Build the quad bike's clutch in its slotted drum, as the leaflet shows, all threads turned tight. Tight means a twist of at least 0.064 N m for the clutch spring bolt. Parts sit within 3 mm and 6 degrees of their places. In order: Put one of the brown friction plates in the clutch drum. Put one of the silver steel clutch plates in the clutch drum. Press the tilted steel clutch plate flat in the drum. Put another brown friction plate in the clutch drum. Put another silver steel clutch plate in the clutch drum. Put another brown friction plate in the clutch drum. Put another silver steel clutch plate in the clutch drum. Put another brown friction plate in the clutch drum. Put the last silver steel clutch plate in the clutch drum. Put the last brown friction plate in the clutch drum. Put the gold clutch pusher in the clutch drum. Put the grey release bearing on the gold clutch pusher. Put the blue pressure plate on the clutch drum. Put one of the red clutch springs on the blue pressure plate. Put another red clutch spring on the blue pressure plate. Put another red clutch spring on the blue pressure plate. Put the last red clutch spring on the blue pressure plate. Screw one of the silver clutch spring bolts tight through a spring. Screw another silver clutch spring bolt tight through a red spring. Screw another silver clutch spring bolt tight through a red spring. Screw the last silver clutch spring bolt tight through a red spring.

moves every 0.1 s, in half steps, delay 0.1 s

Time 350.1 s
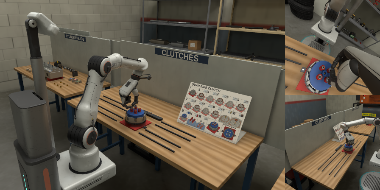C521 R487656603516598510418519446000t522552654i526581657m509562598r486558588l470556579e450567532

Rt501498500i500503500
Rt501497500i500503500
Rt500495500i499505500
R500500497t501495500i499506500m500500503r500500502l500500502
Rt501497501i498505500m500500505r500500503
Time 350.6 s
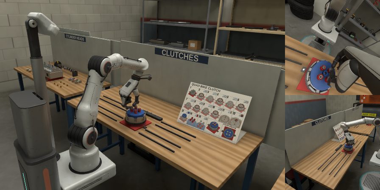C521 R488656603516598510418519446005t523548654i526586657m509562599r486558589l469556580e450567531

Ri499502500l500500502
Ri500499500m500500503r500500503l501500502
Ri500498500r500499502
Rt501500500r500499502l501500502
Rl500499501
hold
R500498497500498500500t500501500
R500496497500472500500
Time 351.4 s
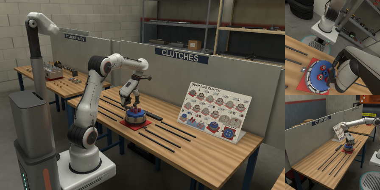C521 R488656603516598510418519446008t524545655i525588657m509562605r486557594l470556584e450567531

R499494496500440500500i500498500
R499496496500422500500t500505500i501495500
R500500494500418500500i501494500
R501500496500438500500i501494500
R501498496499462499500t500503500i500494500
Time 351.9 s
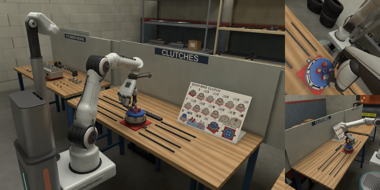C521 R487656603510598517451519415004t524548655i526585657m509562605r486557594l469555584e447566532

Rt500503500i500499500
R501500499499502499500t500499500i500500499
R500500500500504500500t501507496i502491495m500500499r500500499l501500499
R500500497500498500500t502516491i504481489m500500496r500500496l501501497
R500500497500518500500t504526485i506472482m500500495l501501496
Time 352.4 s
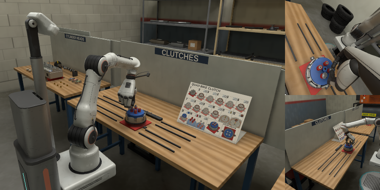C521 R487656603506598518471519406000t525552654i526582657m509562605r486557594l470555584e446566532

R500500500500550500500m500500495r500500496l501501496
R500502503500564500500t504526485i506472481m500500496r500500496l501501496
R499502501501562501500m500500496r500500496
R499502501501548501500m500500496r500501496l500501497
R500502503501532501500t505523488i505475485
